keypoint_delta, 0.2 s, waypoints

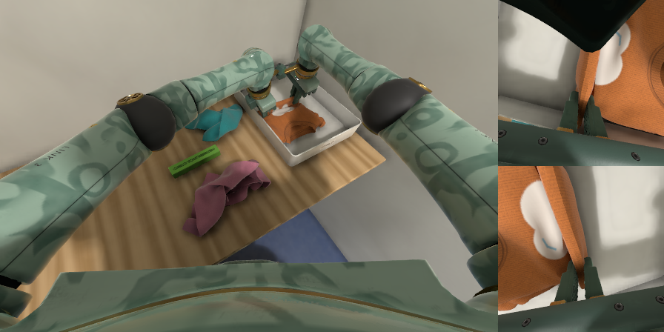R 170 449 553, -4 98 18, -48 -18 86, 10. L 50 452 485, 16 95 28, 48 17 -86, 10. Base. Camera 487, 0 86 50, 100 0 0

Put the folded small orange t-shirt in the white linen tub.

R500501502503503493488495520 L499499502504504490487495521 B500500500
